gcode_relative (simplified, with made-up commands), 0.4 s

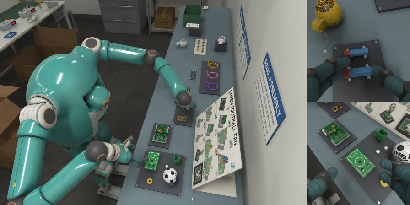R 408 -215 152, 41 50 -77, 77 -64 -1, 68, tips 0 -43 146, 12 42 146, -12 42 146. L 565 216 45, 0 61 -79, 98 -16 -12, 38, tips 0 28 145, 12 -22 145, -12 -32 147. Base. Camera 618 -634 936, -20 67 -72, 97 23 -6

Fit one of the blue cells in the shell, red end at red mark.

T1 G91 G1 X0.0 Y0.0 Z0.0 A0.0 B0.0 C0.0 S68.3
T2 G91 G1 X-36.6 Y-70.3 Z19.2 A-0.1 B-0.1 C0.8 S22.8
T2 M100 (middle) 0.0 1.6 0.4
